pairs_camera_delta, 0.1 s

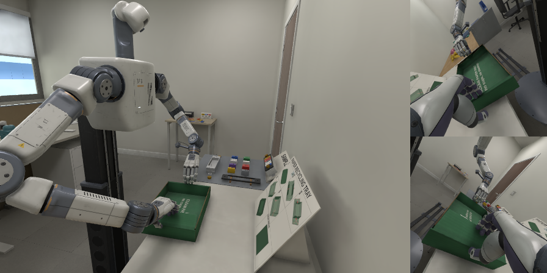R -156 309 793, 11 77 62, 30 -62 72, 40, tips 16 19 124, 21 78 125, 4 70 125, -12 79 122, -27 81 109. L -91 231 1118, -4 99 12, 15 -11 98, 38, tips 15 -19 124, 21 -73 125, 4 -72 126, -13 -75 121, -28 -77 110. Base. Camera 588, 3 -97 -26

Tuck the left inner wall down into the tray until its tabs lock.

R: position x=-2 y=-10 z=-25 rotation rx=+0.0 ry=+0.0 rz=+0.2 grip=+1 thumb thumb_x=+0 thumb_y=-1 thumb_z=+0 index index_x=+0 index_y=+0 index_z=+0 middle middle_x=+0 middle_y=+4 middle_z=+0 ring ring_x=+0 ring_y=+0 ring_z=+0 little little_x=-1 little_y=+0 little_z=+0 | L: position x=+0 y=+11 z=+8 rotation rx=+2.1 ry=-0.1 rz=+0.4 grip=+4 thumb thumb_x=+0 thumb_y=+0 thumb_z=+0 index index_x=+0 index_y=-1 index_z=+0 middle middle_x=-1 middle_y=-7 middle_z=+4 ring ring_x=+0 ring_y=+0 ring_z=+0 little little_x=+0 little_y=+0 little_z=+0 | base forward=+0 left=+0 turn_left=+0.0
